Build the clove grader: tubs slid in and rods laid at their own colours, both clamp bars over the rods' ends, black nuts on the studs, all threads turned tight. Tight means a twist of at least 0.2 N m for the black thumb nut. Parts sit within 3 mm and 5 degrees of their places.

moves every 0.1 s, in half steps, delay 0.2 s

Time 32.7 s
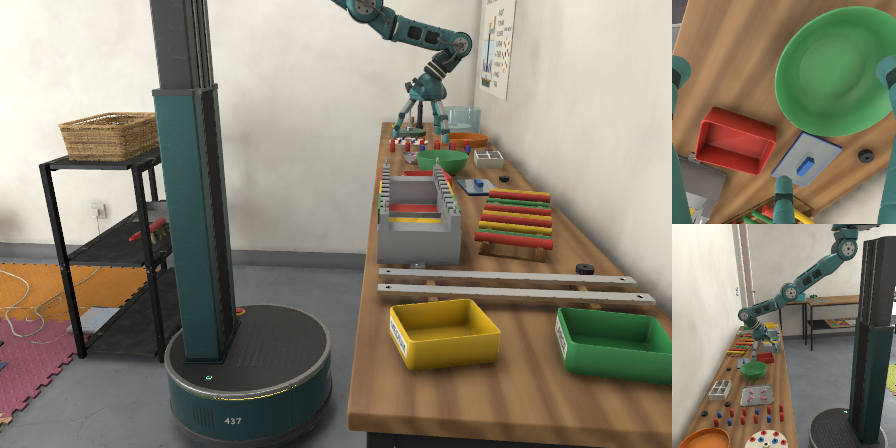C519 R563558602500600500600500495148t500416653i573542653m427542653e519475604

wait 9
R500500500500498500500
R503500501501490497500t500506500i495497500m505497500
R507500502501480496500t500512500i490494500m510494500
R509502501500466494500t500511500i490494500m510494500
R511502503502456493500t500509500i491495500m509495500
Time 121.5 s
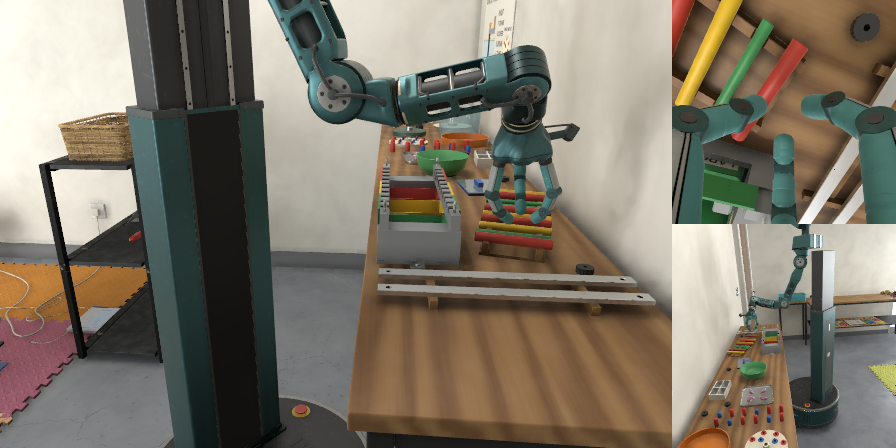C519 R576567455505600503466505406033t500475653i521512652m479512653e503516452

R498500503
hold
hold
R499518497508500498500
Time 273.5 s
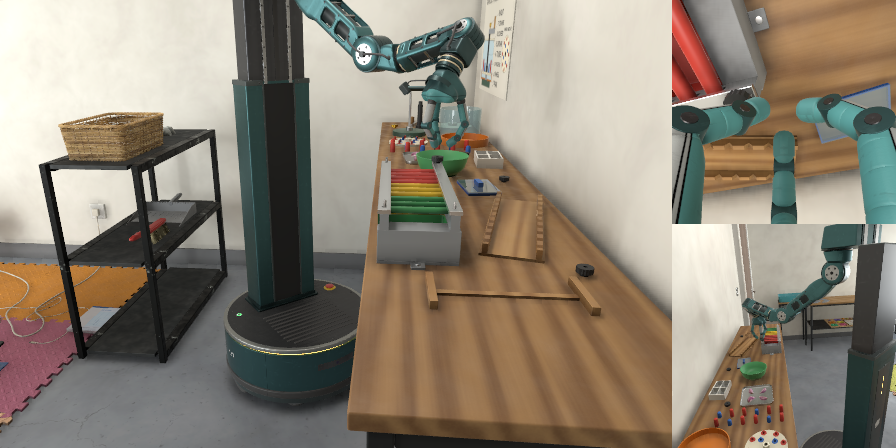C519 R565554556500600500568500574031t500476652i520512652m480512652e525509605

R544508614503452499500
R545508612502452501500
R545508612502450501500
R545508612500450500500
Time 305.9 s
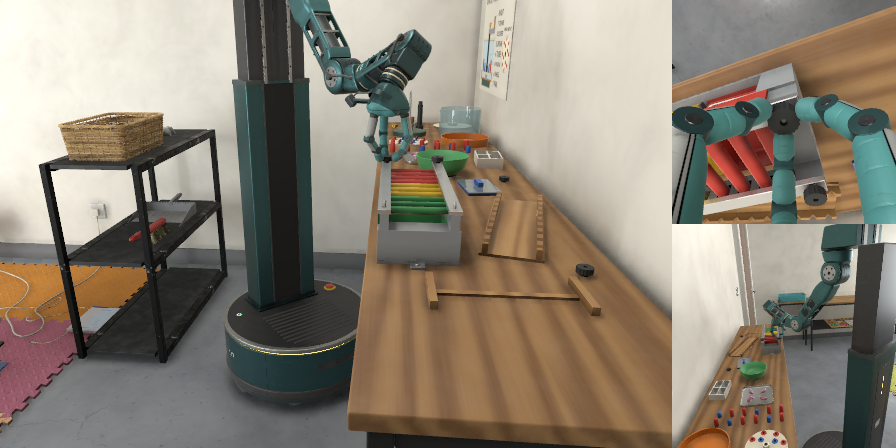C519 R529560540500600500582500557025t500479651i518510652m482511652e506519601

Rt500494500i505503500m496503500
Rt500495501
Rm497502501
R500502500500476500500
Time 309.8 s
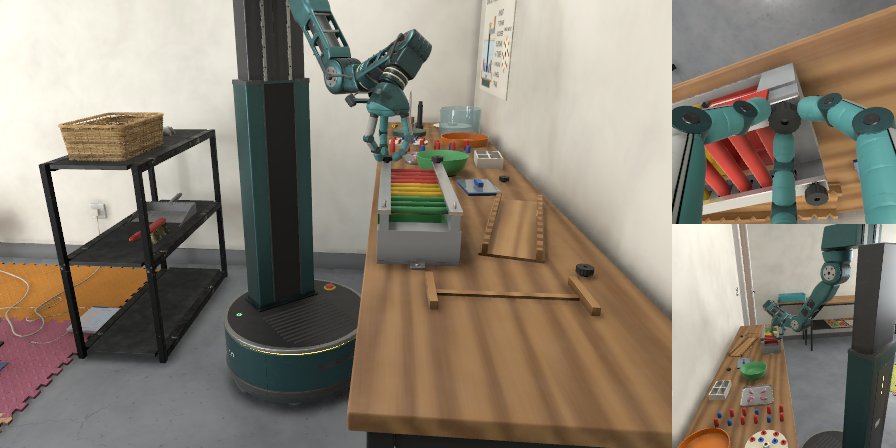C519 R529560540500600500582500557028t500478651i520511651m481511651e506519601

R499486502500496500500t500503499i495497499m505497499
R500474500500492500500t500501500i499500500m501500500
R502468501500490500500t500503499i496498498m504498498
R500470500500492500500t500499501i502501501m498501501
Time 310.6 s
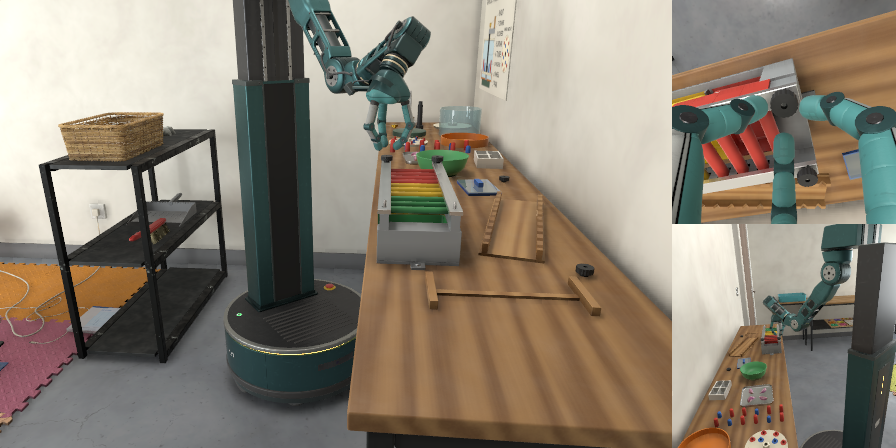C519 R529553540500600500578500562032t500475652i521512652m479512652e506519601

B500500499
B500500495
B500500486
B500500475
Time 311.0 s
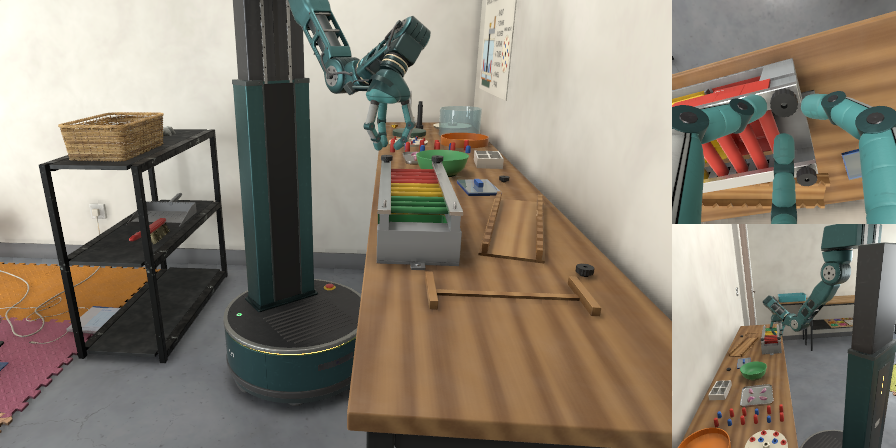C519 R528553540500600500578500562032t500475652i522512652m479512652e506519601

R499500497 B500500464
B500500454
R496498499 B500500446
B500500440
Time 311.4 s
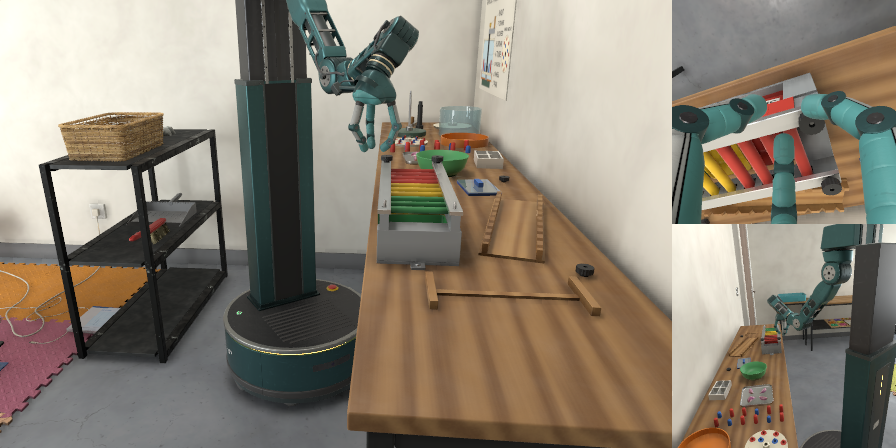C519 R513553532500600500585500552032t500475652i522512652m479512652e500519596

B500500434
B500500427
B500500424
B500500420
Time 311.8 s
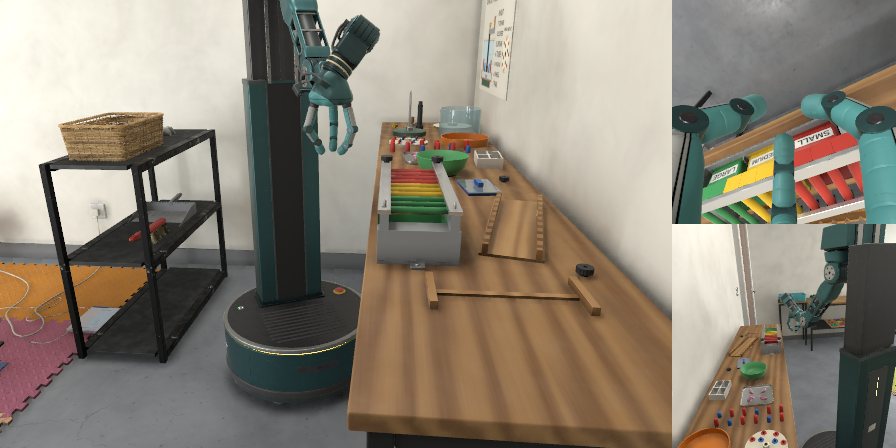C519 R486553525500600500594500534032t500475652i522512652m479512652e486519591

R498500500 B500500419
B500500419
R500500500 B500500421
B500500424
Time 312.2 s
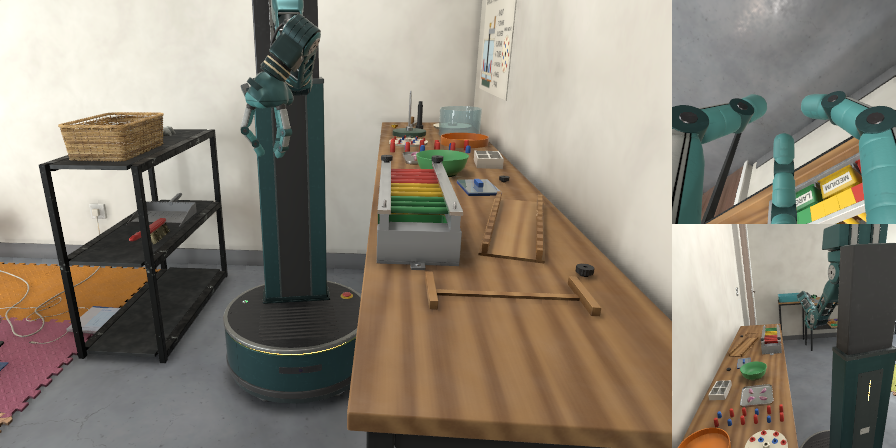C519 R456553523500600500599500513032t500475652i522512652m479512652e469519587

B500500428
B500500433
B500500439
B500500447
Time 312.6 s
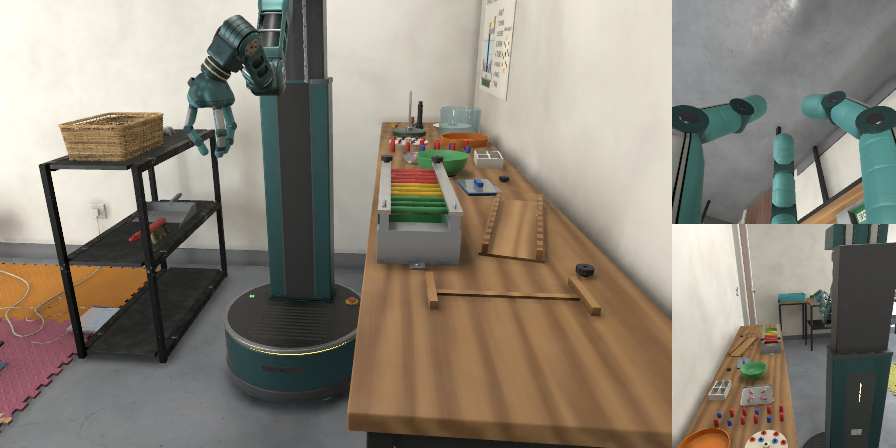C519 R426553528500600500600500491032t500475652i522512652m479512652e452519588

R502500499 B500500456
B500500465
B500500475
B500500486
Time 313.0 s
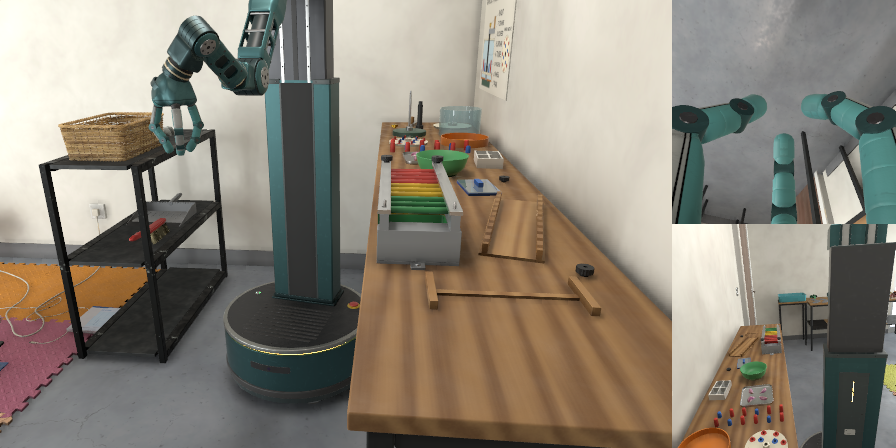C519 R407553535500600500597500477032t500475652i522512652m479512652e442519590

R504500499
B504500506
B511500516
B518500526
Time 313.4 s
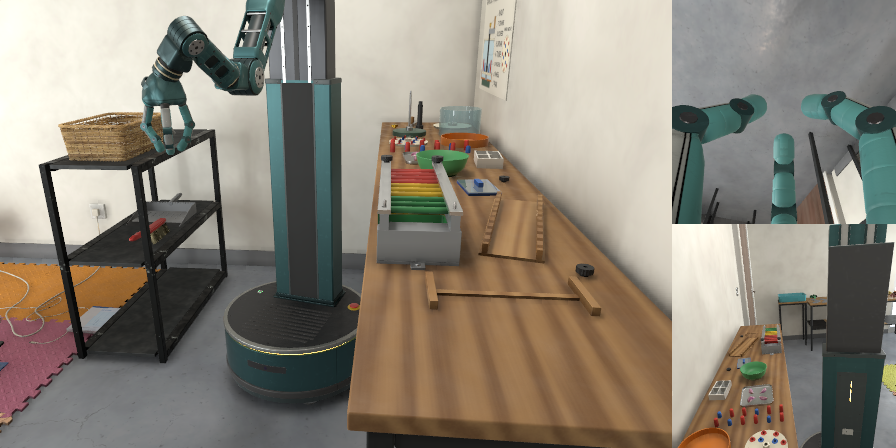C519 R407553535500600500597500476032t500475652i522512652m479512652e441519590

B525501535
R500502493 B531501544
B537502552
B541502559
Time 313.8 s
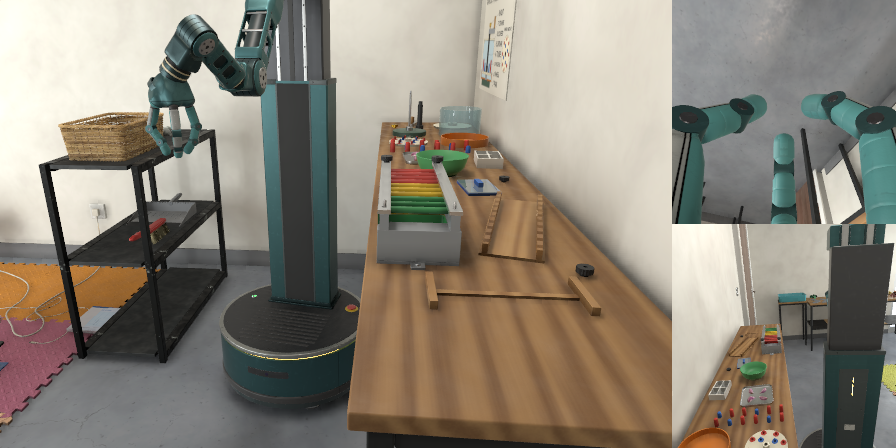C519 R416553520500600500599500485032t500475652i522512652m479512652e445519578

B546503565
B550503569
B553504574
R503502497 B555504577
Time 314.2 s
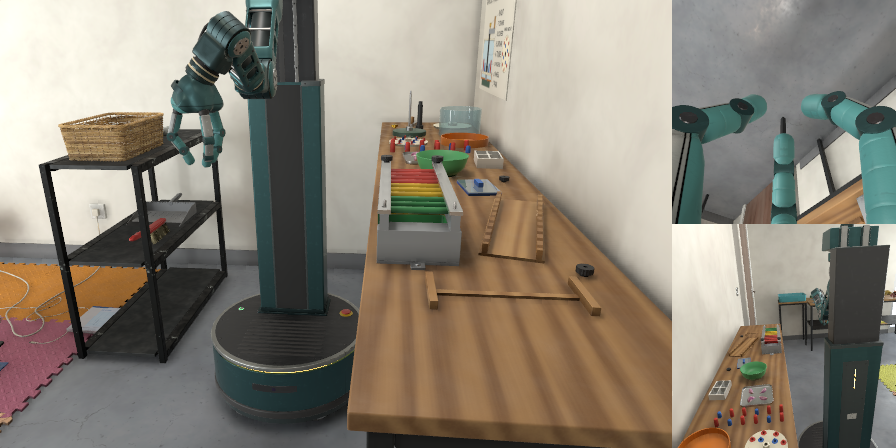C519 R439553495500600500600500505032t500475652i522512652m479512652e457519557

B557504580
B558505581
B558505582
B557504578
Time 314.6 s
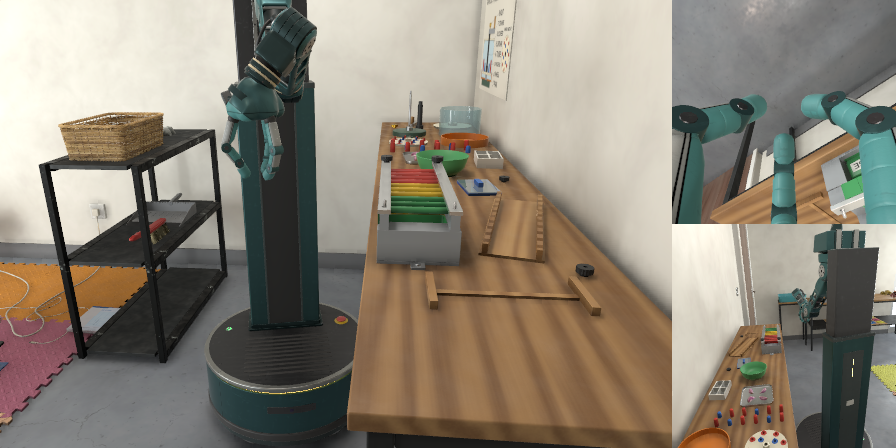C519 R474553470500600500596500529032t500475652i522512652m479512652e476519535

B556504575
B553504574
B550504570
B546504564
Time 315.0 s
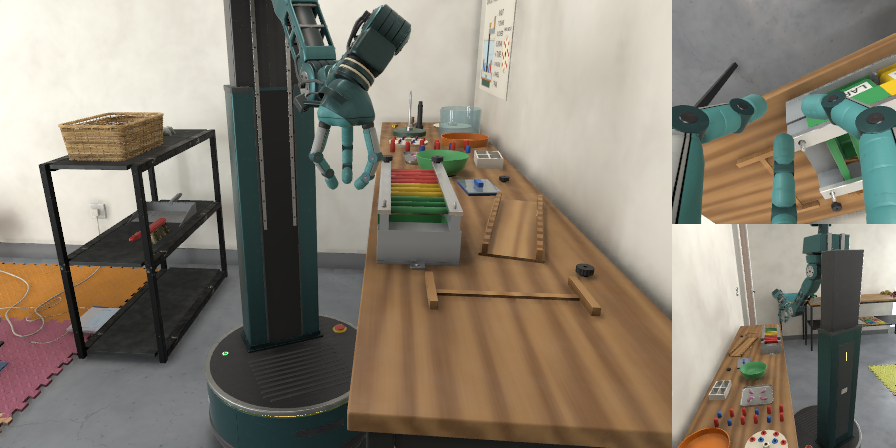C519 R513553454500600500587500550032t500475652i522512652m479512652e500519518

B541503557
R498498501 B536503549
B531502541
B524502532
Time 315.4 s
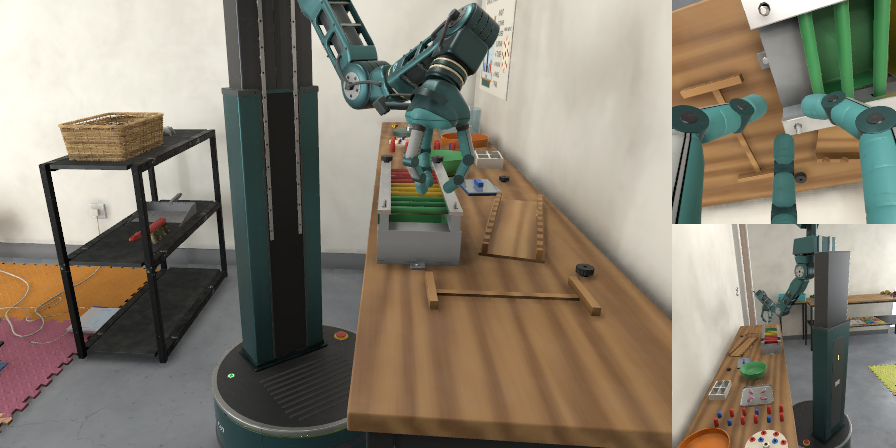C519 R548553449500600500575500566033t500475652i522512652m479512652e520519509

B517501522
R497498503 B511501515
R495498502
hold
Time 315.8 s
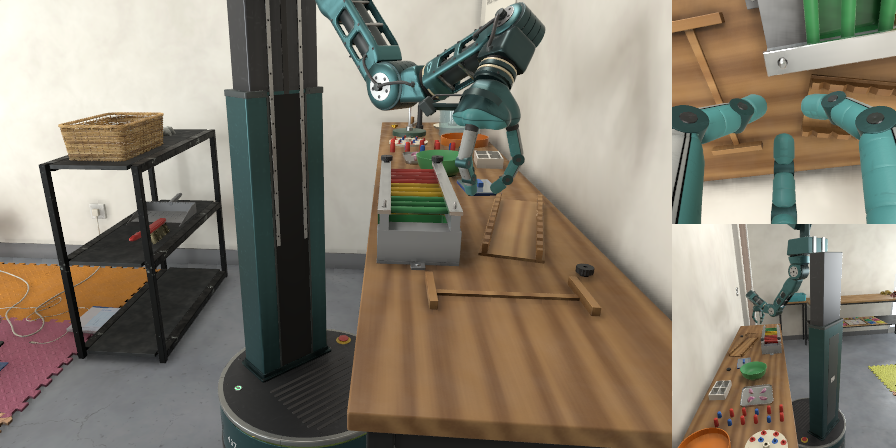C519 R559553448500600500571500571033t500475652i522512652m479512652e529519506

hold
hold
hold
hold
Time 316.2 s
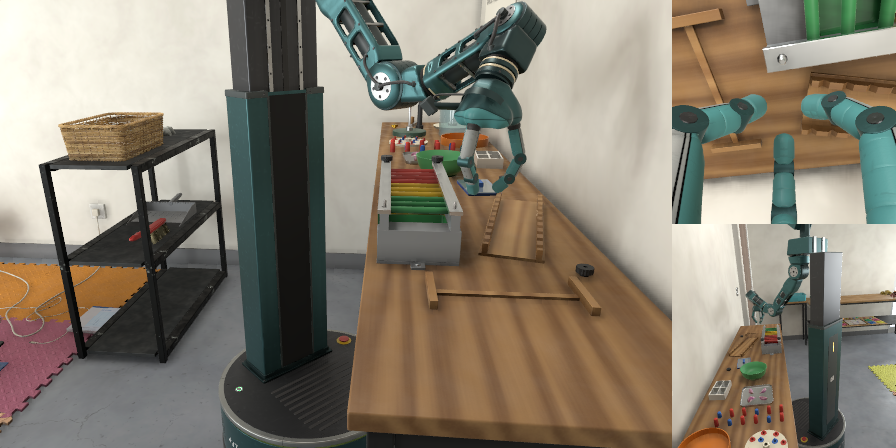C519 R558553448500600500571500570033t500475652i522512652m479512652e529519506

hold
hold
hold
R507500519500492500500
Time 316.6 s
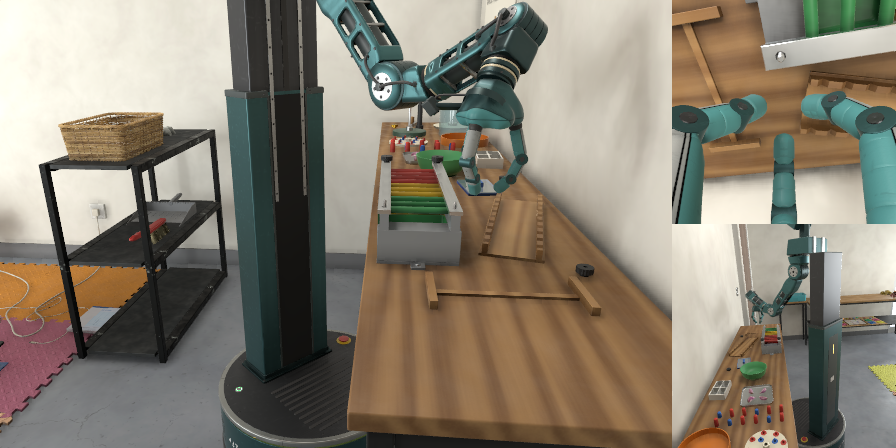C519 R559553448500600500571500571033t500475652i522512652m479512652e529519506

R517502539500482500500
R529506566500468500500
R535506587500458500500
R541506602500452500500
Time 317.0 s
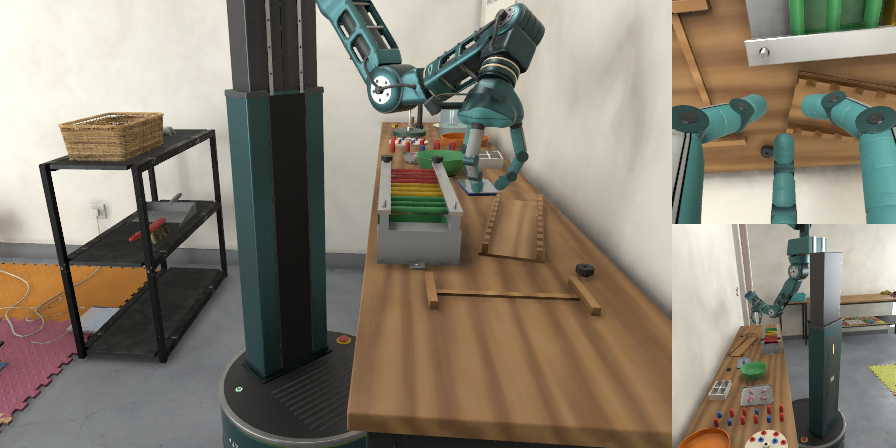C519 R562553456500600499561500579033t500475652i522512652m479512652e529522512

R545506609500448500500
R547508614502446501500
R547508614502446501500
R548508612503448499500
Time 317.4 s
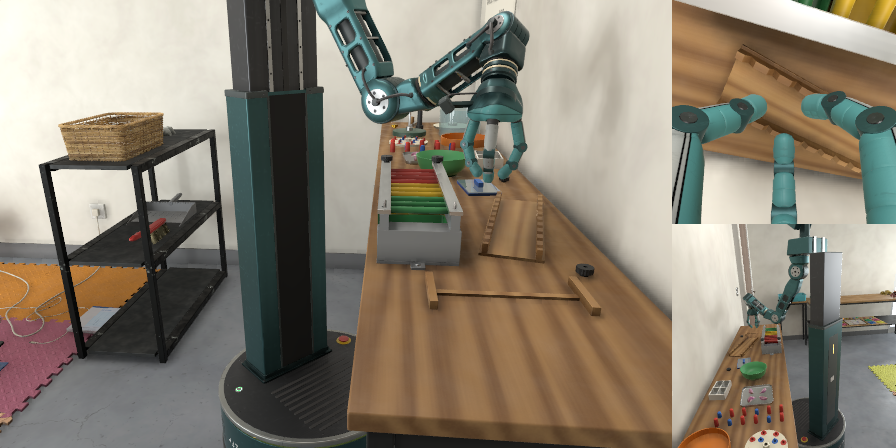C519 R571555479500600499527501596033t500475652i522512652m479512652e526529526

R548506612501448498500
R548506612501446498500
R548506612502446501500
R546508611502446501500
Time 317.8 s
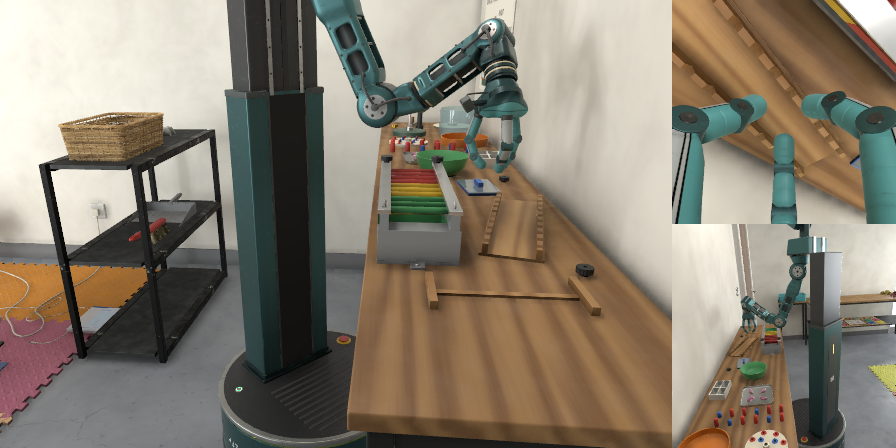C519 R581556504500600499487501599033t500475652i522512652m479512652e524532537

R548508612503446499500
R548506612503446499500
R548506612501448498500
R546508611501448498500
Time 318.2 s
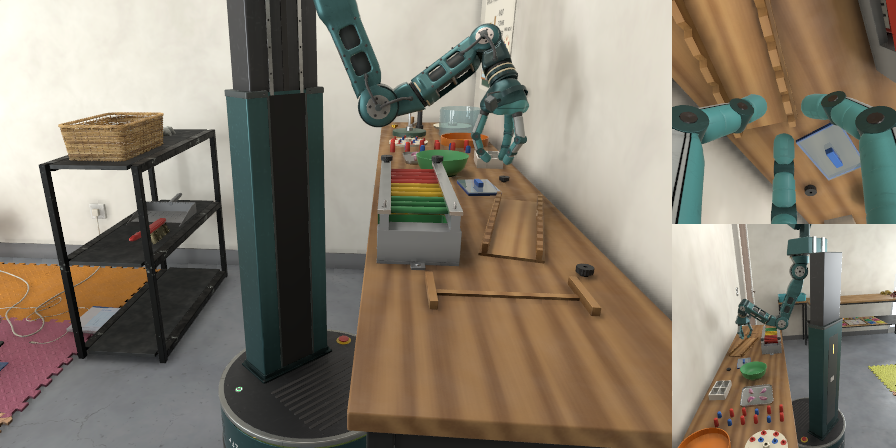C519 R592558531500600499445500583033t500475652i522512652m479512652e524532545

R546506611503446499500
R548506612502446501500
R549508613502448501500
R547516609503448499500
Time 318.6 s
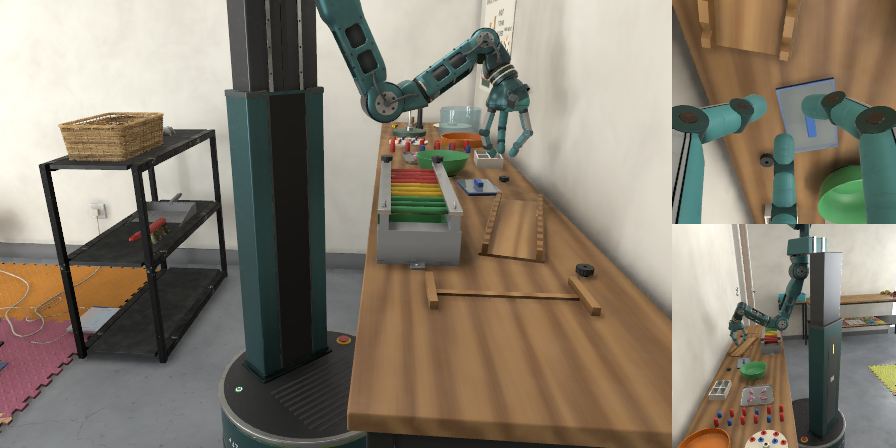C519 R601559553500600499419500559033t500475652i522512652m479512652e528530553

R545526604503450499500
R541542594501456498500
R534552579501462498500
R524548557503472499500
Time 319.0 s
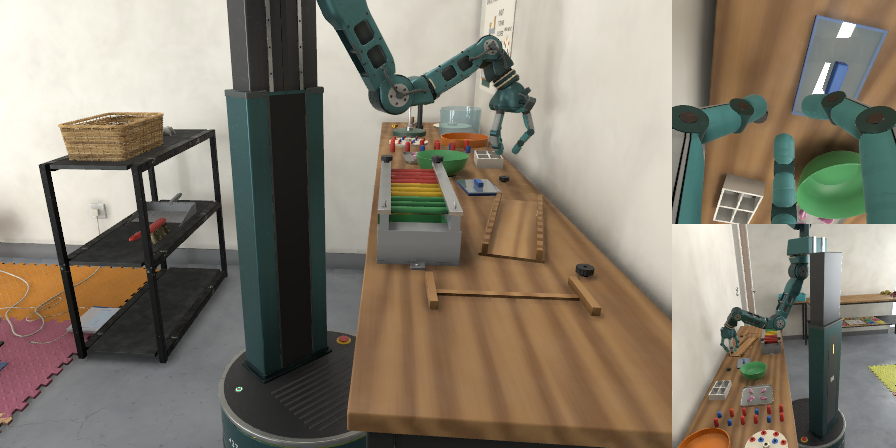C519 R611567578499600499403500523033t500475652i522512652m479512652e534526560

R516534536503482499500
R510516518
R505504504501498498500
hold
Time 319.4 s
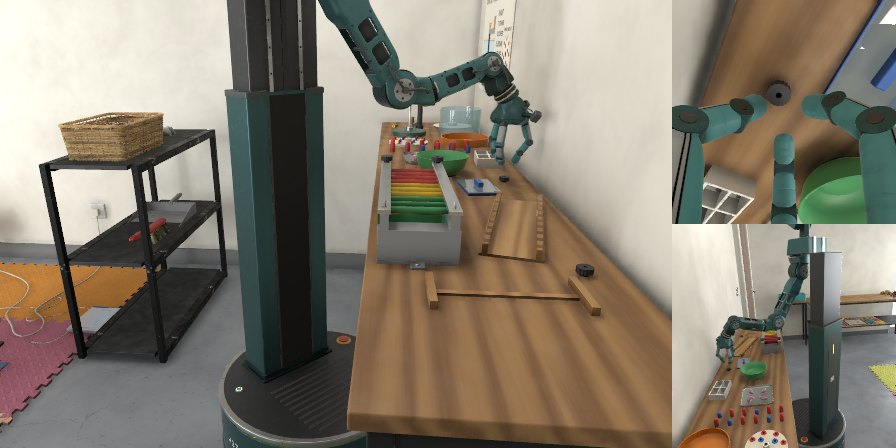C519 R614573585499600500401499511033t500475652i522512652m479512652e536525563

hold
hold
hold
R500516500
R501534498
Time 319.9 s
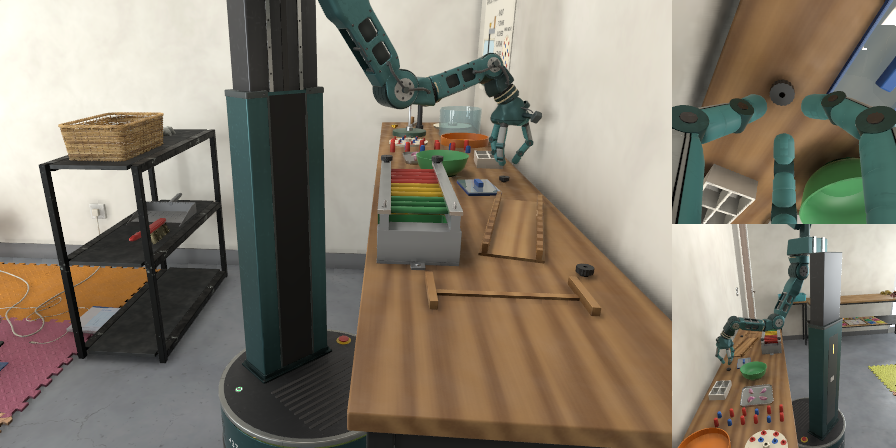C519 R614573585500600500401500511033t500475652i522512652m479512652e536525563

R501542498
R501540498
R501536498
R500530500
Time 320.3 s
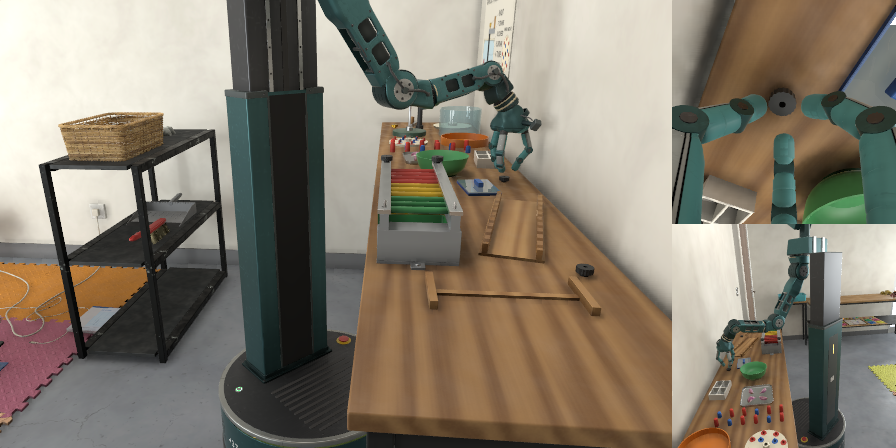C519 R614581584500600500401500511033t500475652i522512652m479512652e535525563

R500516500
hold
R500500500
hold
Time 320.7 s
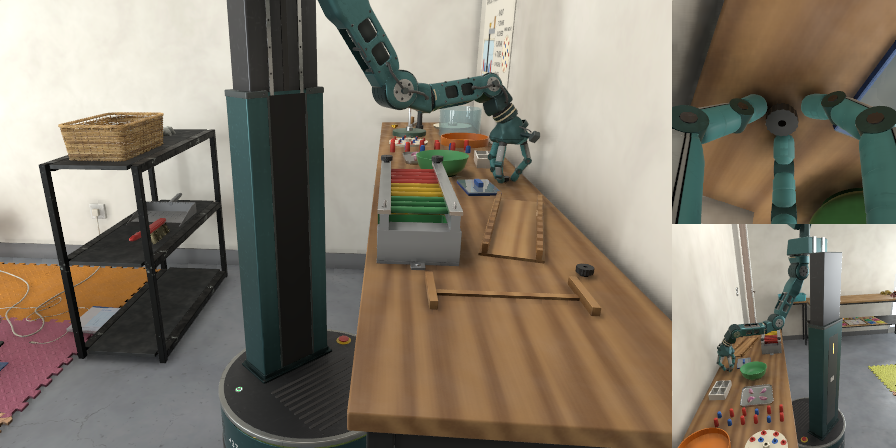C519 R614585584500600500401500511033t500475652i522512652m479512652e535525562

Rt500503500i498499500m502499500
Rt500505500i496497500m504498500
Rt500505500m504497500
Rt500505500i495497500m504497500
Rt500501500i498499500m501499500
Rt500503498i496497497m505497497
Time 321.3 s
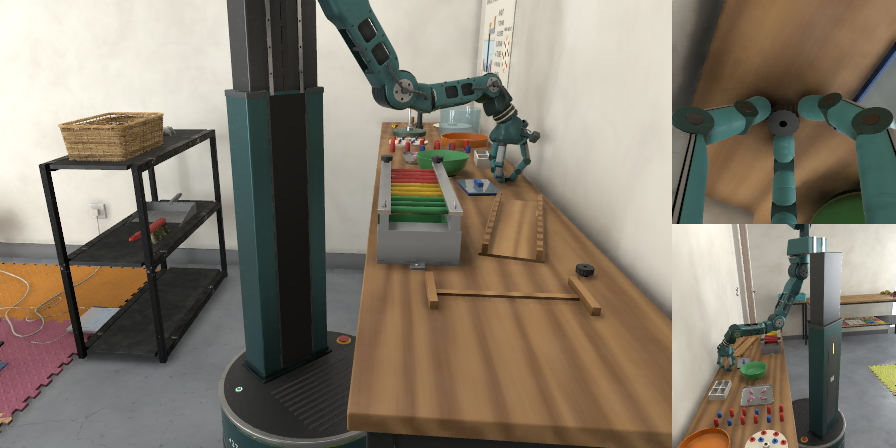C519 R614585584500600500401500511025t500480653i518510653m482511653e535525562

Rt500507496i492495495m509495495
Rt500508496i491495495m510494495
R500496500t500507497m509495496
R500478500
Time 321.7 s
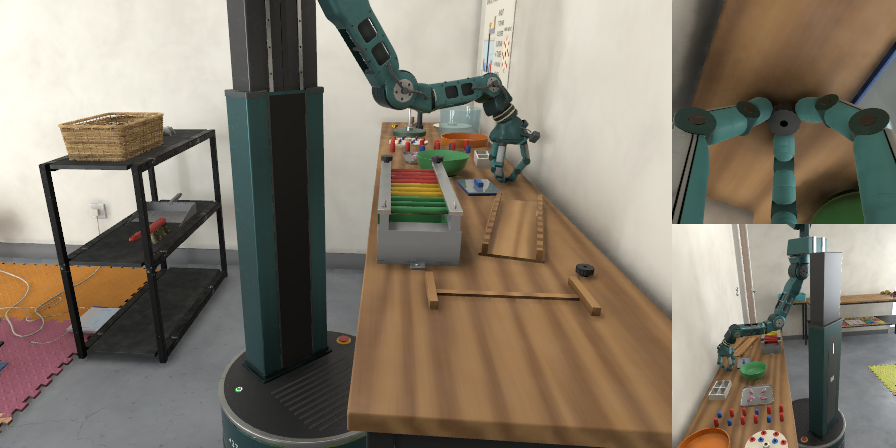C519 R614585584500600500401500511022t500481652i517510652m483510652e535525562

R496460494
R482456463500508500500
R464462426500518500500
R449468400500524500500
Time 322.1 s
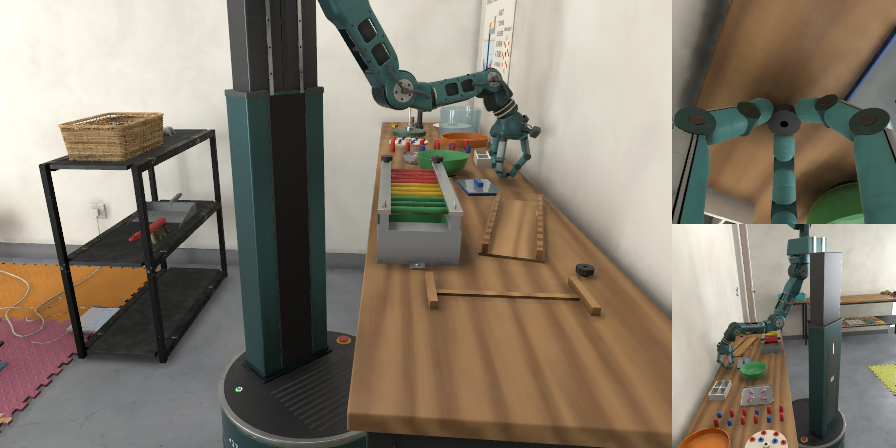C519 R613579583500600500401500512022t500481652i517510652m483510652e533526561

R443474390500528500500t500508497i490494496m511493495
R443476386499530502500t500509496i489493495m512493494
R443478386499530502500t500510496i488493494m513492493
R444478386499528502500
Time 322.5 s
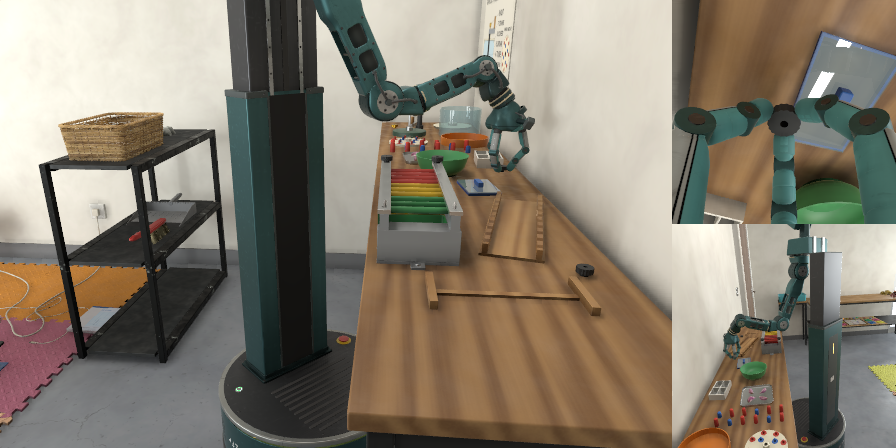C519 R601572559501600500405500533021t500481652i516509652m483510652e522533552

R444478386499528502500
R443476386499528502500
R443478386499528502500
R444478386497528501500
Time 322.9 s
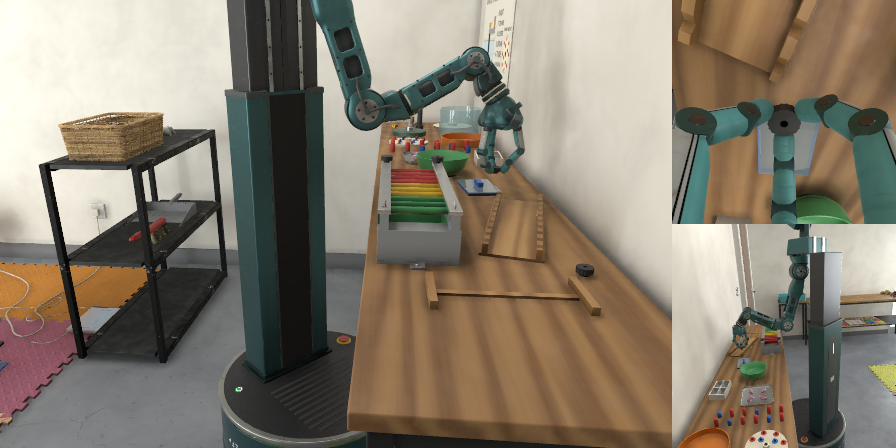C519 R591567537501600501413500550021t500481652i516509652m483510652e514536545

R444478386497530501500
R442476386499530502500
R443476386500528500500
R444476386497528501500
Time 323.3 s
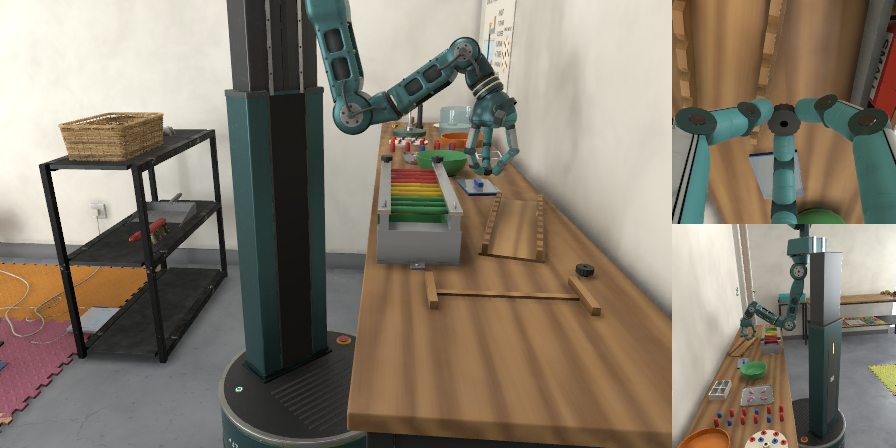C519 R579562513500600501426500567021t500481652i516509652m483510652e510536540

R445476385497528501500
R444476386499528502500
R443476386499528502500t500508497i490494495m510494495
R443478386497528501500t500509496i489493494m512493494
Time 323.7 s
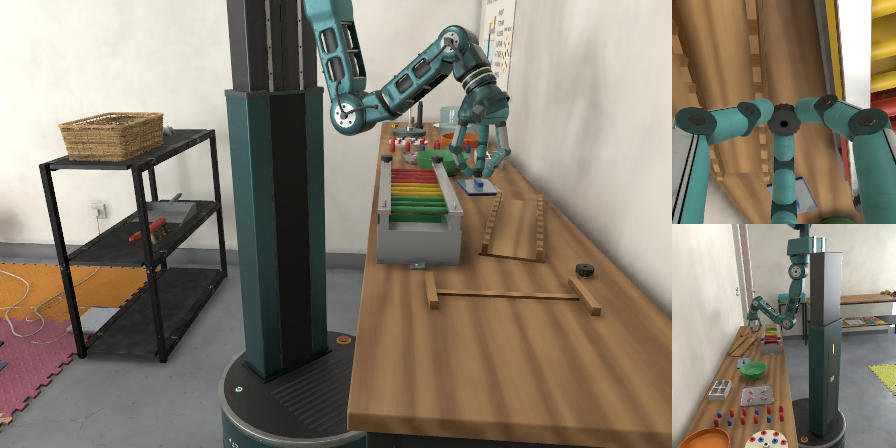C519 R567557488501600501441500581021t500481652i516509652m483510652e511535532

R443478386497528501500t500510496i488493494m512492494
R445478394499528502500
R452480403500526500500
R466496430498518499500
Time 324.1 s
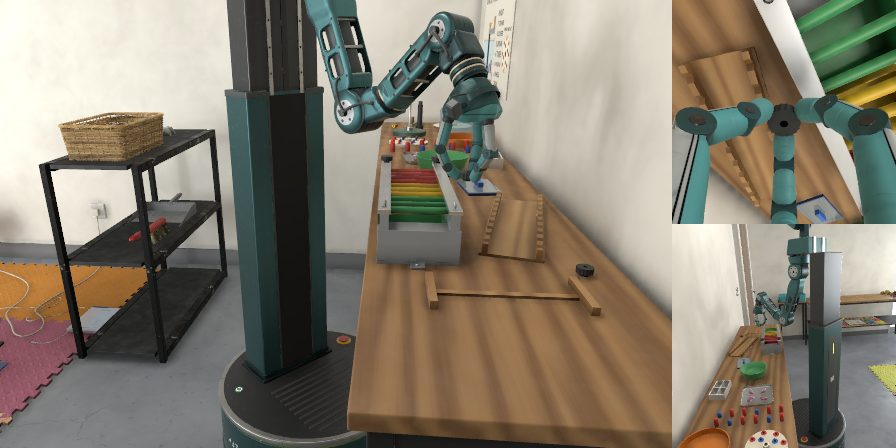C519 R553552461500600501462499593021t500481652i516509652m483510652e513531520

R479512460497510501500
R491512485
R499504497t500506497i492495496m508495496
Rm508494496
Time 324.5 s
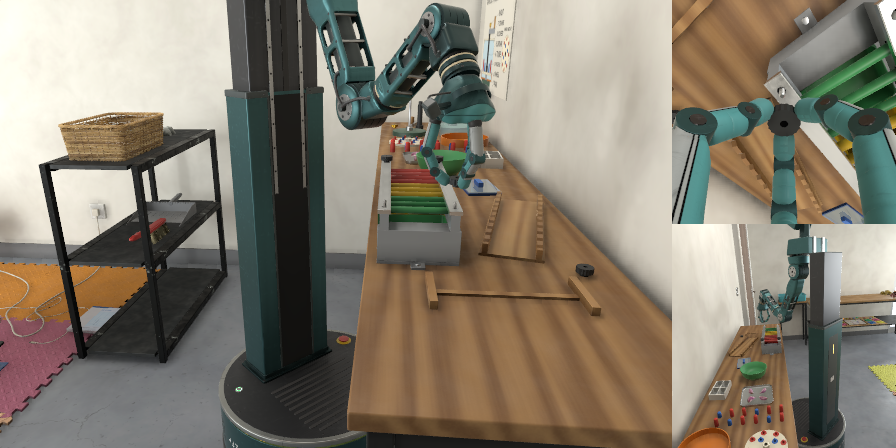C519 R548552450500600501471499596021t500481652i516509652m483510652e513529514

Ri492495496
Rt500507497i493495496m508494496
R500504500
R500510500
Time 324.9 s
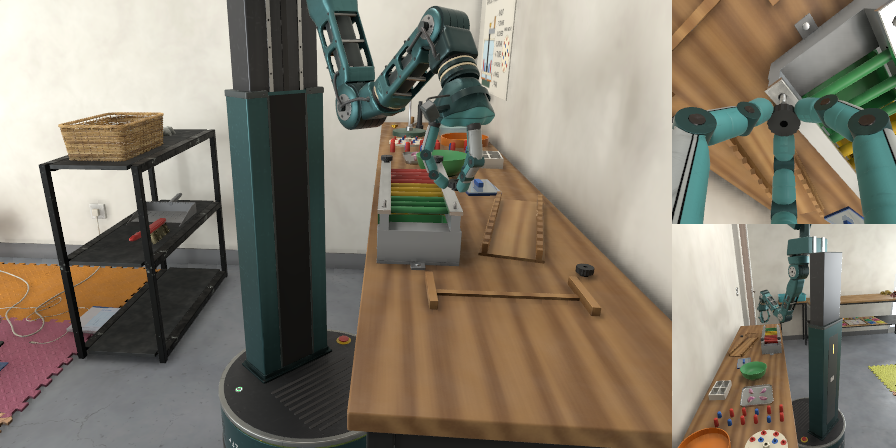C519 R548553450500600500471500596022t500481652i516510652m483510652e513529514

R500512500
R500512500
R501512498
R501512498
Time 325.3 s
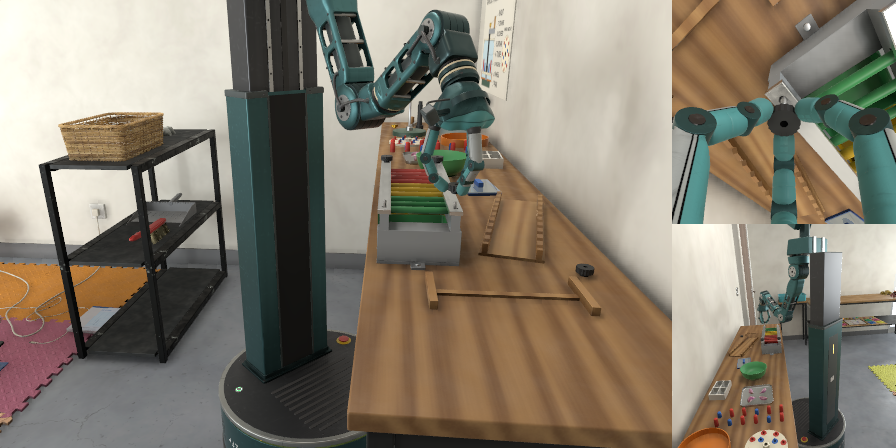C519 R548555450500600500471500596022t500481652i517510652m483510652e512530515

R500510500
R500510500
R500510500
R500512500
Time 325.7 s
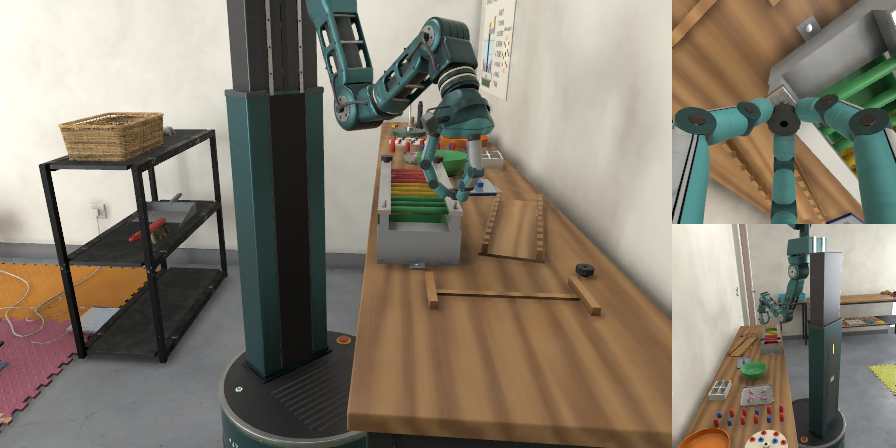C519 R548557450500600500471500596022t500481652i517510652m483510652e512530516

R500512500500502500500
R500512500500530500500t500508497i492494497m509494496
R500504500500568500500t500507497i493495497m508494496
R500500500500590500500i492495496m509494495
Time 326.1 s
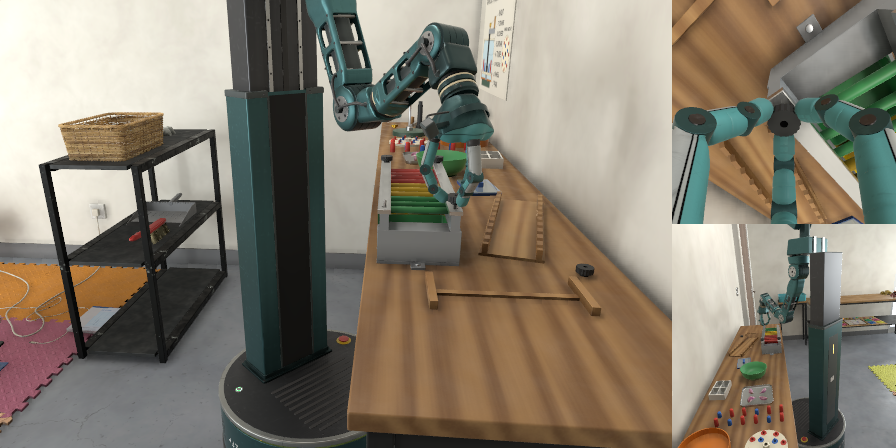C519 R548560450500600500479500598022t500481652i517510652m483510652e512531517

R500502500500596500500t500508496i491494495m510493494
R500500500500596500500t500509496i489493495m511492494
R501500498499596502500t500510496i489493495m512492494
R501500498501570503500i489493494m512492494
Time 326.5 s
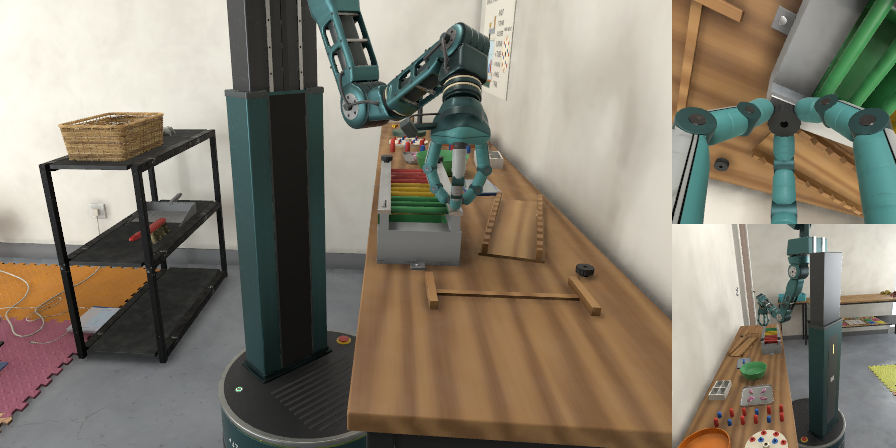C519 R548560450501600500538500593021t500481652i516509652m483510652e518528514

R501500498500530500500i488492494m512492494
Rt500509496i489493494m511492494
Ri489493494m511492494
Rm511493494
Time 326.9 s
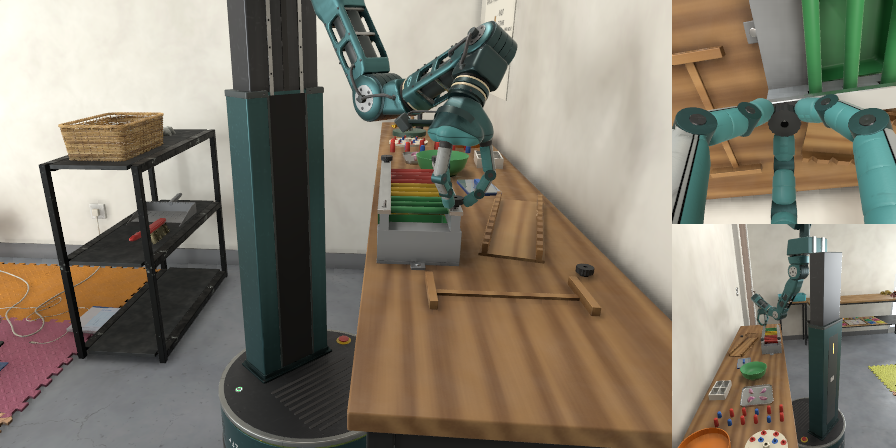C519 R548560450500600499571500570021t500482652i517510652m483510652e522525511

Rt500504498i495497498m505497498
R500498500t500499500i500500501m499500500
Rt500499500i501500500
Rt500498500i501501500m499501500
R510498502t500498500i502501500m498501500
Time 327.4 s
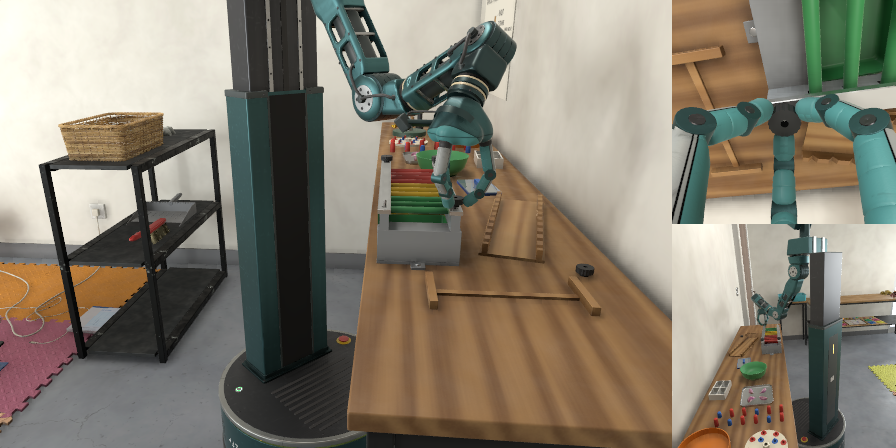C519 R548559450500600499571500571024t500480652i518510653m482510652e522525511

R522498504t500496500i503502500m497502500
R516500514500498500500
R495502526502494501500t500500499
R493502539502492501500t500503498
